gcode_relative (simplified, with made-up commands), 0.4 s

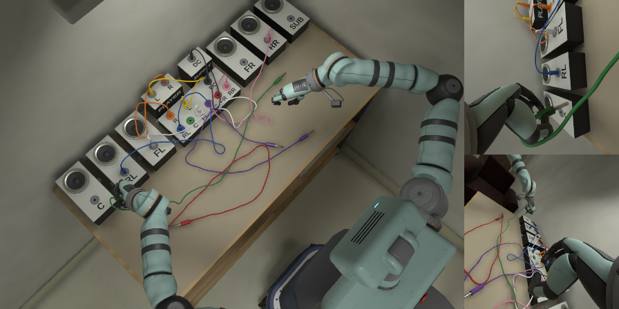R 563 -233 232, 16 20 -97, 61 75 26, 12, tips 14 22 91, 14 56 91, 5 37 62. L 738 294 145, 29 58 -76, -90 44 0, 3, tips 14 -28 91, 16 -48 92, 5 -38 52. Base. Camera 273 293 1421, 23 -24 -94, -73 -68 0

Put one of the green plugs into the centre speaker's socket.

T1 G91 G1 X0.0 Y0.0 Z0.0 A0.0 B0.0 C0.0 S11.9
T2 G91 G1 X53.6 Y36.3 Z-4.9 A8.2 B-4.0 C-4.4 S0.0
T2 M100 (thumb) 1.9 -7.7 -5.1
T2 M100 (index) 1.8 6.6 -5.7
